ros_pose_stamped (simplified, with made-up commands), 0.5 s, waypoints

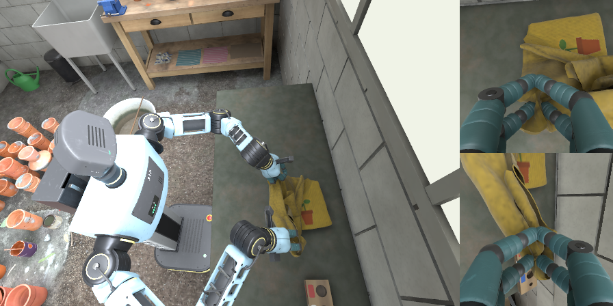R 583 -120 1065, 56 13 -82, 82 5 57, 0, tips 18 -4 131, 19 5 133, -19 7 130, -19 -9 130. L 562 134 1005, 44 10 -89, 6 -99 -8, 0, tips 19 3 130, 19 -5 132, -19 -6 130, -19 11 130. Base. Camera 486 -233 1805, -14 49 -86, 99 8 -11
right_pose: {position: {x: 0.5834, y: -0.1203, z: 1.0650}, orientation: {x: 0.645, y: 0.703, z: 0.247, w: 0.171}}
right_gripper: {position: 0.0000}
right_thumb: {thumb_x: 0.0183, thumb_y: -0.0039, thumb_z: 0.1308}
right_index: {index_x: 0.0186, index_y: 0.0048, index_z: 0.1328}
right_middle: {middle_x: -0.0186, middle_y: 0.0066, middle_z: 0.1296}
right_ring: {ring_x: -0.0186, ring_y: -0.0094, ring_z: 0.1304}
left_pose: {position: {x: 0.5621, y: 0.1342, z: 1.0054}, orientation: {x: -0.973, y: -0.019, z: -0.226, w: 0.048}}
left_gripper: {position: 0.0000}
left_thumb: {thumb_x: 0.0186, thumb_y: 0.0034, thumb_z: 0.1305}
left_index: {index_x: 0.0186, index_y: -0.0054, index_z: 0.1324}
left_middle: {middle_x: -0.0186, middle_y: -0.0064, middle_z: 0.1301}
left_ring: {ring_x: -0.0186, ring_y: 0.0114, ring_z: 0.1302}
base: {forward: 0.0000, left: 0.0000, turn_left: 0.000}

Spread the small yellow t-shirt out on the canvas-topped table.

right_pose: {position: {x: 0.5562, y: -0.1303, z: 1.1005}, orientation: {x: 0.698, y: 0.662, z: 0.235, w: 0.136}}
right_thumb: {thumb_x: 0.0184, thumb_y: 0.0254, thumb_z: 0.1097}
right_index: {index_x: 0.0186, index_y: -0.0382, index_z: 0.0944}
right_middle: {middle_x: -0.0186, middle_y: -0.0303, middle_z: 0.0995}
right_ring: {ring_x: -0.0186, ring_y: 0.0299, ring_z: 0.0998}
left_pose: {position: {x: 0.5332, y: 0.1371, z: 1.0670}, orientation: {x: -0.971, y: 0.028, z: -0.229, w: 0.060}}
left_thumb: {thumb_x: 0.0186, thumb_y: -0.0238, thumb_z: 0.1104}
left_index: {index_x: 0.0186, index_y: 0.0366, index_z: 0.0950}
left_middle: {middle_x: -0.0186, middle_y: 0.0317, middle_z: 0.0988}
left_ring: {ring_x: -0.0186, ring_y: -0.0283, ring_z: 0.1011}
base: {forward: 0.0000, left: -0.0002, turn_left: 0.000}
